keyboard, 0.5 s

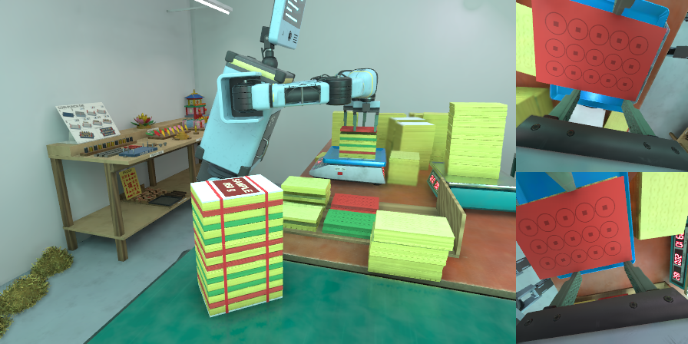R 476 217 1451, 0 100 -3, 94 -1 -33, 76. L 468 218 1588, 0 100 2, -94 -1 33, 75. Base. Camera 464, 0 27 96, 100 2 0

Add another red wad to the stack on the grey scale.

R> a4 f9 s13 L> d5 f8 w14
